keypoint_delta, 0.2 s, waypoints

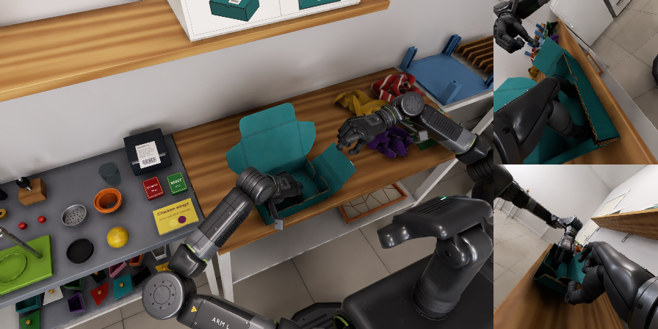R 289 708 560, -53 81 -25, -73 -59 -35, 28, tips 16 17 107, 16 77 107, 6 44 74, -10 40 66, -22 39 60. L 116 816 467, -7 98 21, -90 3 -43, 71, tips 13 -2 124, 23 -89 125, 6 -88 125, -10 -41 64, -22 -39 58. Base. Camera 833, 1 81 59, 100 -1 0

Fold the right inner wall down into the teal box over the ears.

R547517525480489489481473490t500500500i500500500m500499500r500500500l500500500 L499511501505501500497502496t502496500i501501501m500501500r500500500l500500501 B500500500
